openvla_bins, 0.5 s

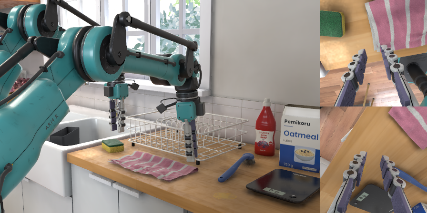R 95 139 1093, 10 98 18, 30 -21 93, 30. L -159 73 1367, 0 99 17, 72 12 -68, 30. Camera 1350, 0 -99 -17

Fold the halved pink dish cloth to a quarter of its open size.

162 113 92 140 182 167 66 128 128 128 128 128 128 66
